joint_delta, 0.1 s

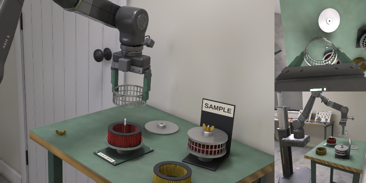R joints 5 41 70 0 69 -5, 616 -111 144, 0 0 -100, 0 -100 0, 105. Torso joints 485. Base. Camera -449 -836 577, 79 52 -32, 56 -83 4

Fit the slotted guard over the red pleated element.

R530449565499488471496 B500500500
